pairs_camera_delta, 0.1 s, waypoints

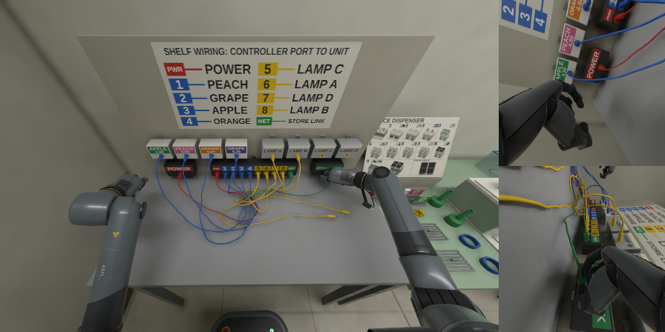R 359 45 769, -4 -8 100, -97 -24 -5, 4, tips 17 31 107, 25 58 109, 6 45 63, -14 43 56. L -414 97 589, -52 39 76, -23 80 -56, 16, tips 17 -24 108, 26 -68 109, 6 -44 75, -13 -40 66. Base. Camera 622, 0 -72 -70

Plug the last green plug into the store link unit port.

R: position x=+2 y=-10 z=+9 rotation rx=-0.1 ry=+0.2 rz=+0.2 grip=-3 thumb thumb_x=+3 thumb_y=+20 thumb_z=-10 index index_x=-1 index_y=-19 index_z=-14 middle middle_x=+0 middle_y=+0 middle_z=+0 ring ring_x=+0 ring_y=+0 ring_z=+0 | L: position x=-1 y=+0 z=+0 rotation rx=+0.1 ry=-0.1 rz=+0.3 thumb thumb_x=+0 thumb_y=+1 thumb_z=+0 index index_x=+0 index_y=+1 index_z=+0 middle middle_x=+0 middle_y=+0 middle_z=+0 ring ring_x=+0 ring_y=+0 ring_z=+0 | base forward=+0 left=+0 turn_left=+0.1
